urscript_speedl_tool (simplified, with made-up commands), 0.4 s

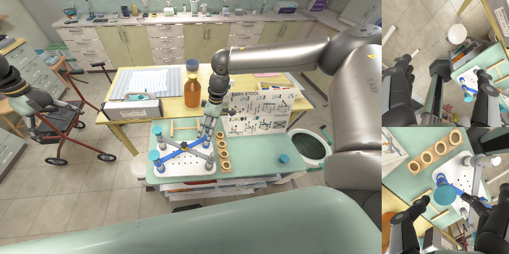R 99 527 401, -3 99 -12, -41 -12 -91, 63, tips 0 -41 145, 23 101 130, 0 40 146, -23 100 131. L -497 395 311, 0 100 -1, 64 1 77, 126, tips 0 76 145, 23 -74 147, 0 -74 147, -23 -74 147. Base. Camera 760, 0 80 59, 100 0 0

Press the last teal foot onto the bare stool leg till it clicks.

right: speedl(in_tool([0.138, -0.026, -0.031, 0.04, -0.01, 0.00]), a=5)
right: rq_move(126)
right: set_thumb([0.000, 0.000, 0.000])
right: set_index([0.000, 0.000, 0.000])
right: set_middle([0.000, 0.000, 0.000])
right: set_ring([0.000, 0.000, 0.000])
left: speedl(in_tool([0.000, -0.001, 0.000, 0.00, 0.00, 0.00]), a=5)
left: rq_move(0)
left: set_thumb([0.000, 0.000, 0.000])
left: set_index([0.000, 0.000, 0.000])
left: set_middle([0.000, 0.000, 0.000])
left: set_ring([0.000, 0.000, 0.000])
set_base([0.000, 0.000, 0.000])
